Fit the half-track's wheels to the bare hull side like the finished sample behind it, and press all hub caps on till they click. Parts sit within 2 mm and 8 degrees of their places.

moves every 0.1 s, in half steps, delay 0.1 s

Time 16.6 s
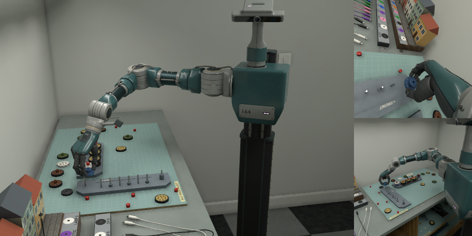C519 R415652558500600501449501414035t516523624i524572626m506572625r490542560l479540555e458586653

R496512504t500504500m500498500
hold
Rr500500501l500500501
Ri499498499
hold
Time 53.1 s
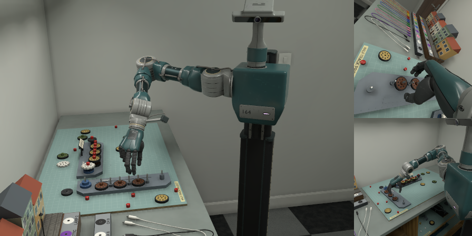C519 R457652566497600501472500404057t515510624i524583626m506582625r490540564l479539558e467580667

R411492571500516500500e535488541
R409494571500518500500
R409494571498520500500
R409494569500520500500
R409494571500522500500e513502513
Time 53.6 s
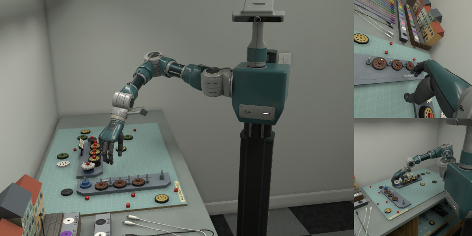C519 R434649583498600501459500409057t515510624i524583626m506582625r490540566l478539559e475576677

R409492569500522500500e507510508
R409492571500522500500e502512504
R409492569500522500500e500512502
R409492569500522500500
R409494569502520500500
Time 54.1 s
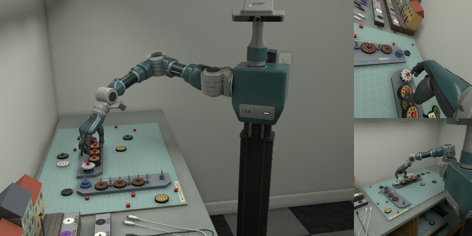C519 R411648600499600501443500418057t515510624i524583626m506582625r490540566l478539559e477577679

R409494569502520500500
R409494569500520500500
R409496569500518500500
R409502569500516502500
R413512567500516502500
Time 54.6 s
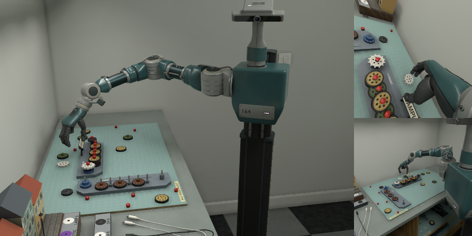C519 R388647618500600501430501429057t515510624i524583626m506582625r490540566l478539559e473581676

R426528556500514500500
R443542542502510500500
R468548524502504502500
R489546511
R500530502
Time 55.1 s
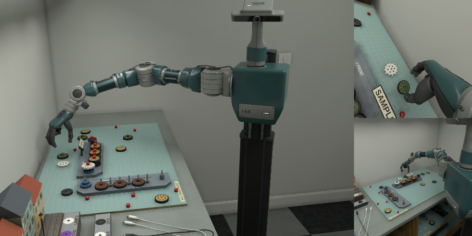C519 R371655631501600501423501436057t515510624i524583626m506582625r490540566l478539559e466586666

hold
hold
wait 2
R506498500
R508498497
hold
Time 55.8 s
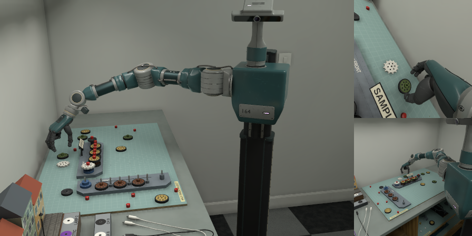C519 R370659631500600501423501436057t515510624i524583626m506582625r490540566l478539559e465587664

R508496497
hold
hold
hold
R502518502
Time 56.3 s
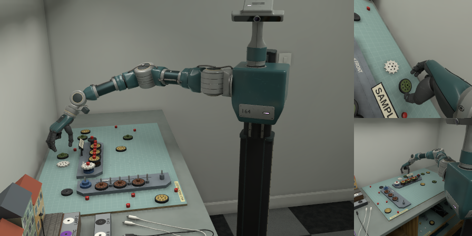C519 R371659631500600502423501436057t515510624i524583626m506582625r490540566l478539559e465587665

R498538504
R498544504
R500536500
R506524500
R506514500
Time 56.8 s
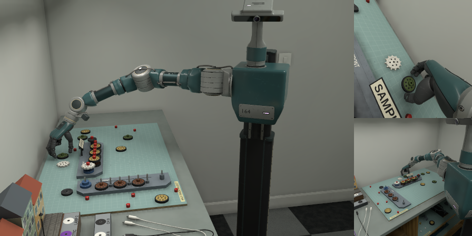C519 R370668632500600501423501436057t515510624i524583626m506582625r490540566l478539559e463590661

hold
hold
R506500500t500501500m500501500
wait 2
Rt500506500i500495500m500495500
Rt500511500i500490500
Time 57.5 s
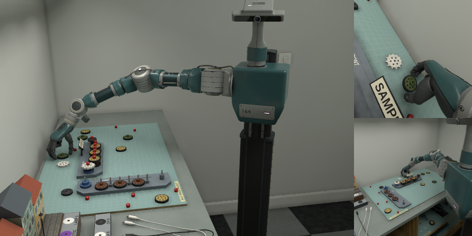C519 R370669632500600501423501436057t515510624i524583626m506582625r490540566l478539559e462590660

Rt500510500i500494500m500495500
Rt500504500i500495500m500495500
R506500498t500499500i500499500m500498500
Rt501504499i500496499r500500499
Rt501506499r500500497l501501498
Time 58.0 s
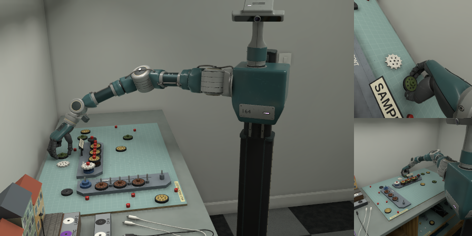C519 R370669632500600501423501436046t515515625i524576626m506576625r490540566l478539559e462590660

Rt501507499m500498499
Rr500500497l501500497
Ri499497500r500500497l500500498
hold
Rr500501498l500501498
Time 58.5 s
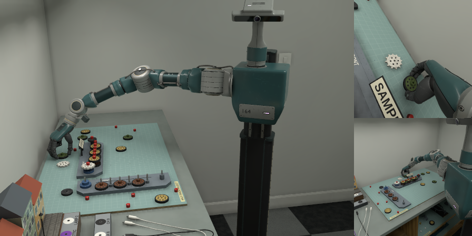C519 R370669632500600501423501436044t515516624i524575625m506576625r490540561l479540556e462590660

hold
R506494500
R508468497
R510438495
R521420484500498500500
R534420471500496498500
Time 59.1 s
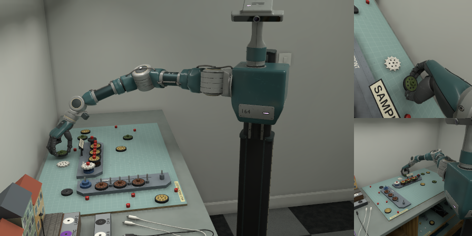C519 R370664632500600501423501436044t515517624i523575625m506576625r490541560l479541554e464589663

R550428448500492498500
R565438429500490500500
R576460416500486500500
R582482412500482500500
R583498410500480500500e507494508
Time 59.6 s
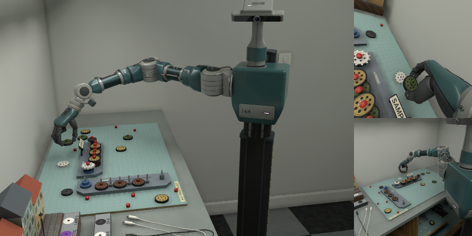C519 R382647619500600502428501431044t515517624i523575625m506576625r490541560l479541554e470581672

R583504408498480500500e502498502
R583506410498480498500t499506500i500497500r499501499e496498494
R583508410500478498500e491502491
R583506408500478500500
R583506408500478500500
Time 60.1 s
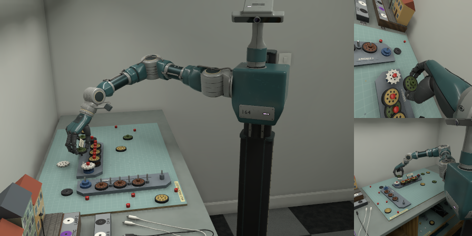C519 R402648596500600502441501419044t514517624i524575626m506576625r490542559l479541554e471579673

R583508410500478500500
R583506410500480500500
R583506410500480500500
R582506410498482498500
R576506418498484498500
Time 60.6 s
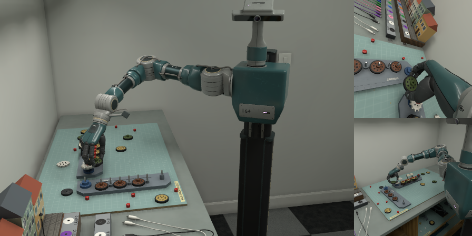C519 R422650573499600502457501410044t514517625i524575626m506576625r490542559l479541554e466579666

R567508429500488500500
R549516452t501505499
R528524472500496500500
R511520491
R506508498
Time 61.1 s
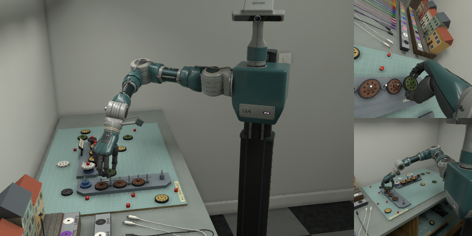C519 R436654558499600501465501406044t514517624i524575626m506576625r490542559l479541554e461581657

hold
hold
hold
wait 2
R500498502
R498498502
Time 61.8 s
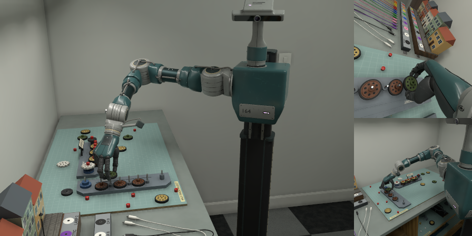C519 R436655558500600501466501406044t514517624i524575626m506576625r490542559l479541554e460581657

hold
hold
hold
R504502502496500498500
R504504502494500496500e502506506
R502510502496500496500
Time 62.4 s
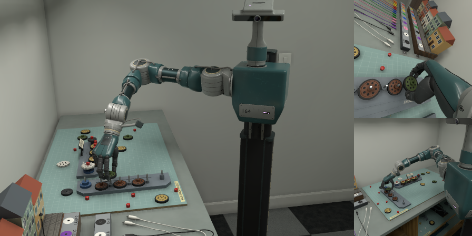C519 R436655558500600501465501406044t514517624i524575626m506576625r490542559l479541554e460581657

R504510500
R504508500
hold
R502500502t502506500i500496499
hold
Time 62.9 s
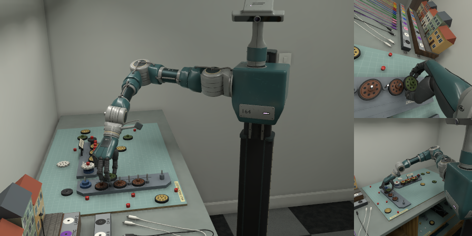C519 R436657558502600498466499406044t514517624i524575626m506576625r490542559l479541554e461582657

hold
R504508502
R504516502
R504524502
R502524500
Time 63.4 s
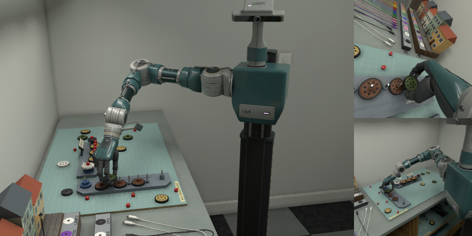C519 R436659558502600498466499406044t516517625i524575625m506576625r490542559l479541554e460582657

R502518502t500505499
R504510502
hold
R504500500
hold
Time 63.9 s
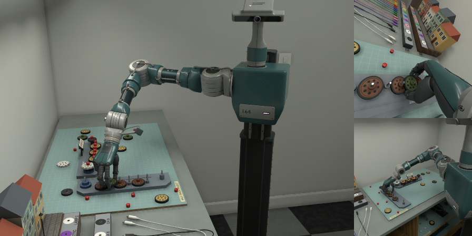C519 R436663558502600498466499406044t515517624i524575625m506576625r490542559l479541554e460583656

hold
R502500502t500503500i500498500m500499500
Rt500501500i500501500m500500501
Rt500499500m500501500
R504498500t500498500i500502500m500502500
Rt500497500i500502500m500502499
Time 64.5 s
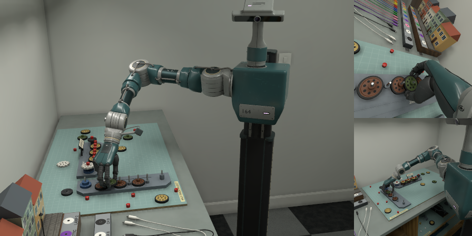C519 R436663558502600498466499406046t515516624i524576625m506577625r490542559l479541554e460583656

R504490500t500497500i500503500m500503500
R504468502t500496500i500505500m500504500r500500502l500500502
R504444504r500499504l500500503
R503442516500498500500r500499504
R503454536500496500500r500498503
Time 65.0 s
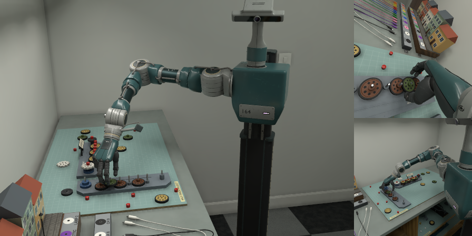C519 R436658558502600498466499406055t515511624i524581625m506582625r490542561l478540556e461582657

R503474570500490500500i499501500r500499503l500500502
R503488598500486500500r500500502e549486571
R503498614500482500500r500500502e560490580
R503502618500478500500l500499501e564500575
R503506618500476500500e563508567
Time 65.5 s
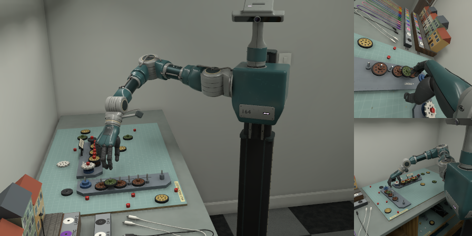C519 R436652576502600499474499403057t515511624i523583625m506582625r490540566l478540558e471578672

R503508618500474500500e565520563
R503506616500474500500l501499501e564526557
R503506618502472502500
R503506616502472502500l501500500
R501506616502472502500
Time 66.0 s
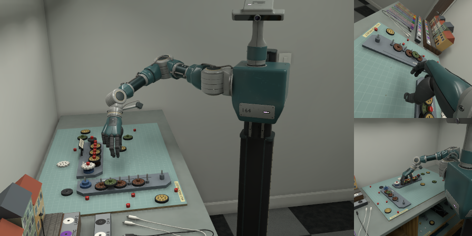C519 R436653606502600499495499400057t515511624i523583625m506582625r490540566l479539560e487582688

R501506616500472500500
R501506618502470500500
R501506618502470500500
R499506616502472502500
R499506616502474502500
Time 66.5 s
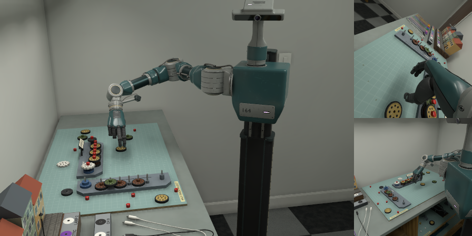C519 R437654636502600500519500402057t515511624i523583625m506582625r490540566l479539560e498587694

R501506616502474502500
R501506616502476502500
R501506616502478502500
R499506614502480502500
R500508606502482500500
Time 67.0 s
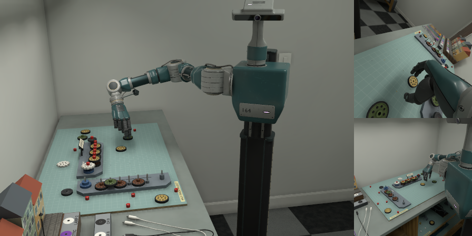C519 R436656666500600500539500408057t515511624i523583625m506582625r490540566l479539560e501589695

R500510584504486500500
R500512560504490502500
R500508532502494502500
hold
R500500498
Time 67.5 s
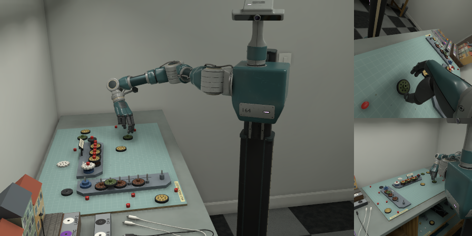C519 R437658686500600501549501413057t515511624i523583625m506582625r490540566l479539560e498590694

R500500496502500500500
hold
R500508498
R500526500
R500540500
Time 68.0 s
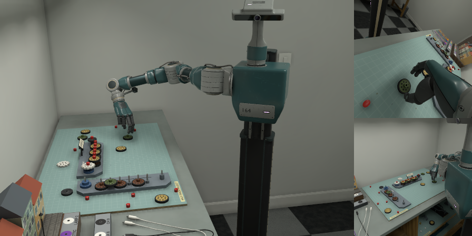C519 R436659686500600502550501413057t515511624i523583625m506582625r490540566l479539560e498590694

R500544500
R500534498
R502522498
R502512498
hold
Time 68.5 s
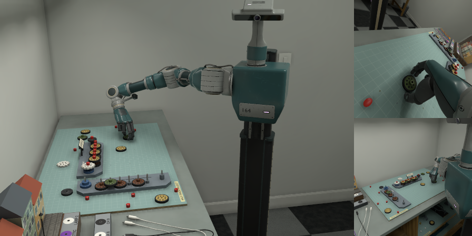C519 R436668686500600501550501413057t515511624i523583625m506582625r490540566l479539560e496595692

hold
Rt500503500i500497500m500498500
Rt500505500i500492500m500495500
Ri500490500
Rt500505500i500495500m500495500
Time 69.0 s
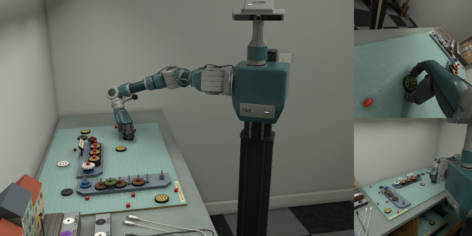C519 R436668686500600502550501413052t515512624i524579626m506579625r490540566l479539560e496596692

Rt500505500i500495500m500495500
hold
Rt499500500
Rt500504500i500498500m500499500r500500499
Rt500506499i500498499r500500497l500500497
Rt500508499i500497499m500498499
Rm500497499r500500497
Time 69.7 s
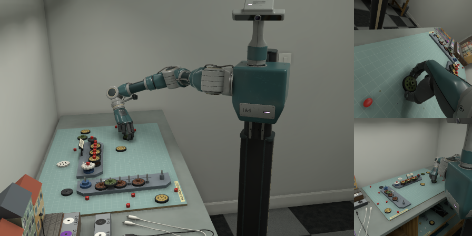C519 R436668686500600502549501413046t515514624i524575626m506575625r490540565l479539559e495596692

Rr500500497l501501498
hold
Rr500501498l500501498
R504488496
R504462494
R506448479500502500500r500501498l500500499
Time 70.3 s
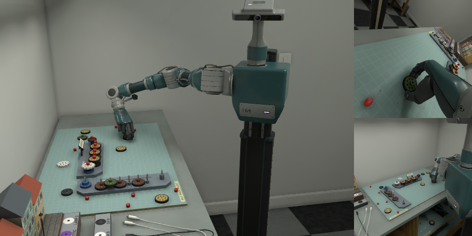C519 R436668686500600502549501413044t515515624i524575625m506575625r490540561l479541554e496595692

R509452455500506500500
R512468425500512500500
R514480399500516500500e519488511
R517486384500520500500
R519488378498522498500
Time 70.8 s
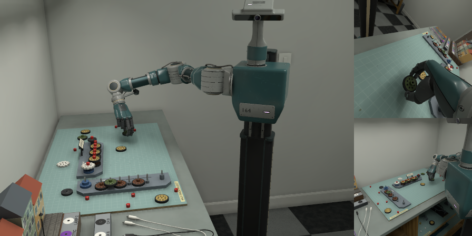C519 R438658674500600502543502410044t515515624i524575625m506575625r490541559l478541553e502590695

R519490378498524500500
R517490378498524500500
R517490378500526500500
R517490378500528500500
R517490378498528500500
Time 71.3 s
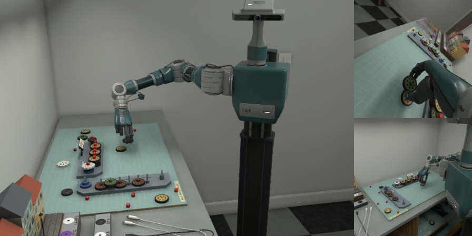C519 R442656644500600502525502403044t515515624i524575625m506575625r490541559l478541553e504589697

R517490380498528500500
R517490380498528500500
R517490378500530500500
R515492381500530500500
R515492381500528502500
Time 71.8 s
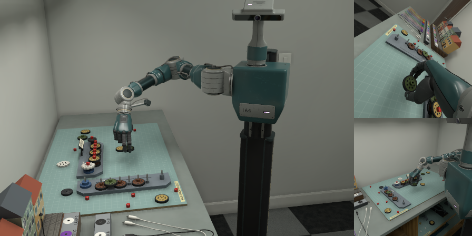C519 R445654617500600501503501400044t515515624i524575625m506575625r490541559l478541553e497584693

R515490381500526502500e428466451
R517490378500526500500e421474440
R517492378498524500500t501506500i499497500e421492432
R519492380498524500500e425510429
R518494386498522502500
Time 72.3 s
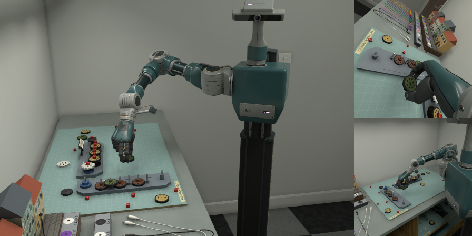C519 R449652584500600501479501402044t515515624i524575625m506575625r490541559l478541553e478576680

R514494399500518502500
R510504421500512500500
R508518449500508500500
R506524477
hold
